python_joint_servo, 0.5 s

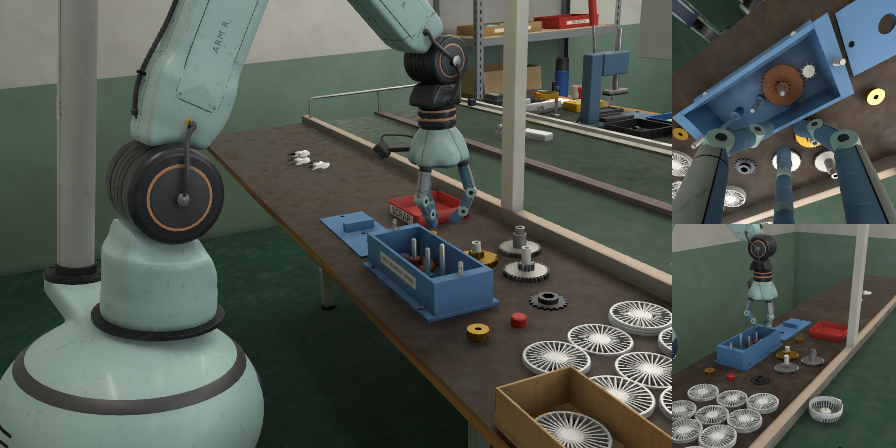R joints 3 11 114 1 43 -18, 408 -19 108, 1 0 -100, 96 27 1, 28, tips 0 -22 146, 19 11 147, -19 11 147. Torso joints 155. Camera -306 -776 466, 53 78 -33, 82 -58 -7
arm.servo_j([0.045, 0.192, 1.988, 0.009, 0.755, -0.320])
arm.gripper.move(0.028)
arm.move_thumb(0.000, -0.022, 0.146)
arm.move_index(0.019, 0.011, 0.147)
arm.move_middle(-0.019, 0.011, 0.147)
torso.move(0.155)

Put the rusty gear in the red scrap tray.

arm.servo_j([-0.023, 0.144, 2.101, -0.004, 0.697, -0.243])
arm.move_thumb(0.000, -0.022, 0.147)
